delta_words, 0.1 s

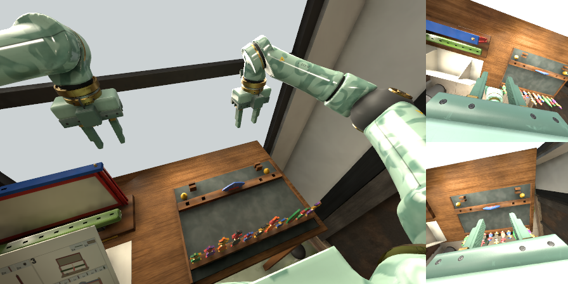R 114 343 460, -1 100 1, 92 1 40, 54. L -259 283 302, -1 100 1, 92 1 39, 40. Base. Camera 688, 0 69 72, 100 0 0

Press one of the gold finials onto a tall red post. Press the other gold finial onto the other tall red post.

R left 1 up 1 near 1 tipaway 0 L left 2 near 1 tipaway 0 B501459487
